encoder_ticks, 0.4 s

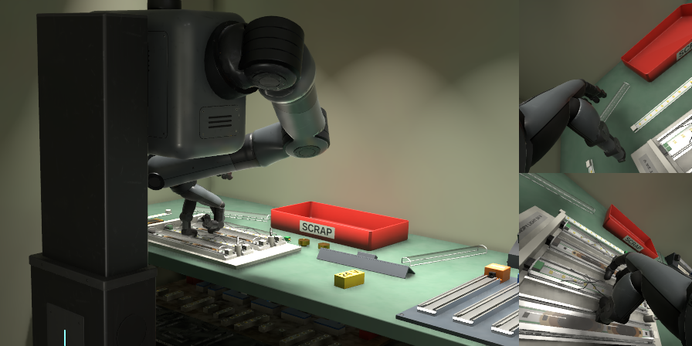R joints 64 -6 -101 88 33 -100 132, 351 195 889, -1 -3 -100, 96 -28 0, 20, tips 16 22 107, 26 72 109, 6 44 75, -13 40 66. L joints 2 28 5 114 30 -78 2, 540 362 986, 1 -1 -100, -99 11 -1, 96, tips 17 13 122, 29 -106 123, 6 -107 125, -18 -107 121. Torso joints 765. Base. Camera -889 -1035 1331, 75 64 -16, 65 -76 2
2777,1980,903,3053,2425,908,3552,20,16,22,107,26,72,109,6,44,75,-13,40,66,2071,2371,2104,3345,2391,1163,2075,96,17,13,122,29,-106,123,6,-107,125,-18,-107,121,765,0,0,2048

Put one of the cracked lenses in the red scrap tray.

2775,1973,893,3042,2422,910,3555,1,17,27,107,26,66,109,6,44,74,-13,40,66,2073,2371,2104,3342,2393,1162,2075,96,17,13,122,29,-106,124,6,-107,125,-18,-107,121,765,0,0,2048
